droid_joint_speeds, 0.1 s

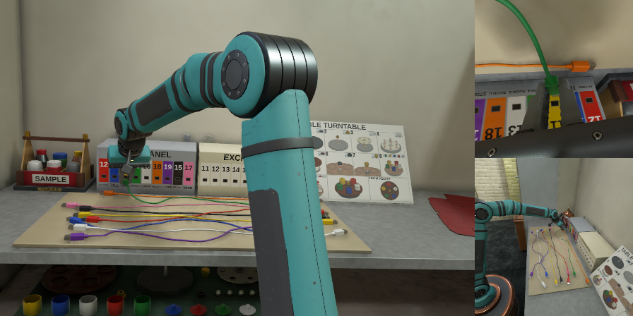R joints -19 13 96 -10 37 17, 859 257 71, 57 9 -82, -15 99 1, 14. Camera -344 260 381, 94 -27 -19, -26 -96 6

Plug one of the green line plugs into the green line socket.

[0.01, 0.14, -0.17, -0.36, 0.23, 0.81, 1.00]
